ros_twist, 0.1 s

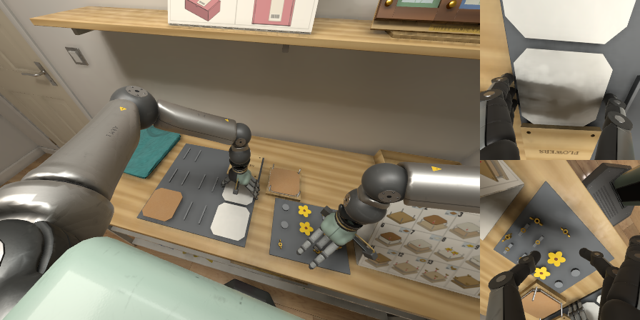R 388 -178 101, 1 -1 -100, -82 57 -1, 62, tips 0 -41 145, 23 102 130, 0 39 146, -23 103 129. L 521 159 20, 1 0 -100, -7 100 0, 126, tips 0 81 142, 23 -78 144, 0 -79 144, -23 -79 144. Base. Head 19 49. Camera 130 25 691, 62 21 -75, 32 -95 0

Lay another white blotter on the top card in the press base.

right_twist: {linear: {x: 0.000, y: 0.000, z: 0.000}, angular: {x: 0.00, y: 0.00, z: 0.00}}
right_gripper: {position: 0.063}
right_thumb: {thumb_x: 0.000, thumb_y: 0.000, thumb_z: 0.000}
right_index: {index_x: 0.000, index_y: 0.000, index_z: 0.000}
right_middle: {middle_x: 0.000, middle_y: 0.000, middle_z: 0.000}
right_ring: {ring_x: 0.000, ring_y: 0.000, ring_z: 0.000}
left_twist: {linear: {x: 0.000, y: 0.000, z: 0.000}, angular: {x: 0.00, y: 0.00, z: 0.00}}
left_gripper: {position: 0.125}
left_thumb: {thumb_x: 0.000, thumb_y: -0.016, thumb_z: 0.011}
left_index: {index_x: 0.000, index_y: 0.020, index_z: 0.007}
left_middle: {middle_x: 0.000, middle_y: 0.020, middle_z: 0.001}
left_ring: {ring_x: 0.000, ring_y: 0.018, ring_z: 0.002}
cmd_vel: {linear: {x: 0.000, y: 0.000}, angular: {z: 0.00}}
head: {pan: 0.00, tilt: 0.00}
